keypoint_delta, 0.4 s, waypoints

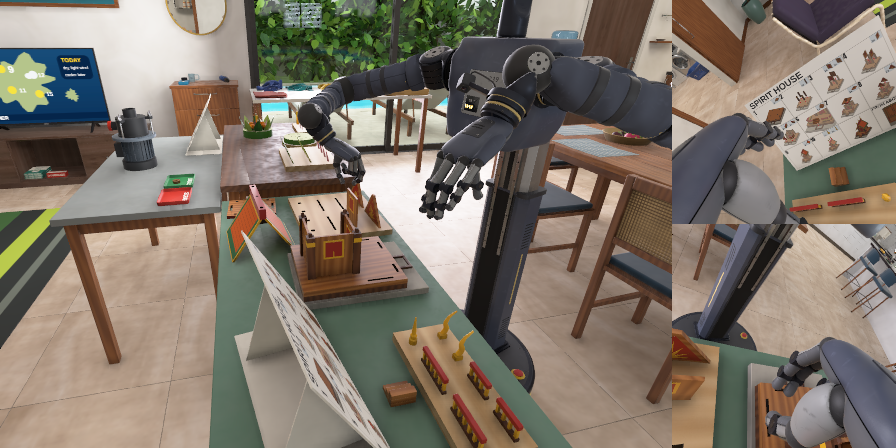R 43 414 1138, 5 100 -1, 97 -5 -23, 22, tips 15 28 124, 24 65 125, 6 66 125, -10 40 66, -21 39 59. L 195 250 596, 0 100 0, 85 0 52, 96, tips 15 12 123, 21 -106 124, 4 -106 125, -13 -107 122, -28 -104 102. Base. Camera 632, 0 44 90, 100 -1 0

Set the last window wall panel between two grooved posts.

R519547611494500484502500526t500500500i500499500m500500500r500500499l499500500 L500500500500500500500500500 B500500500
